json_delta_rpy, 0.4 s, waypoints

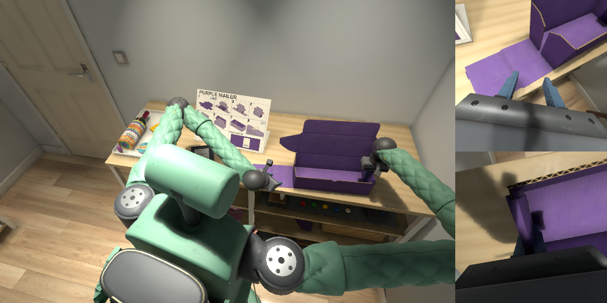R 735 -509 869, 0 0 -100, -25 97 0, 9. L 549 -108 891, 67 -28 -68, -45 -89 -7, 50. Base. Camera -185 -260 1902, 60 32 -74, 40 -91 -7

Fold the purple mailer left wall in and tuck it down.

{"right": {"position": {"x": 0.0, "y": -0.2, "z": -1.2}, "rotation": {"roll": -0.1, "pitch": 0.1, "yaw": -0.1}, "grip": 0.06}, "left": {"position": {"x": -28.2, "y": -1.9, "z": -34.9}, "rotation": {"roll": -6.1, "pitch": -2.9, "yaw": 15.6}, "grip": 0.33}, "base": {"forward": 0.0, "left": -0.1, "turn_left": 0.0}}
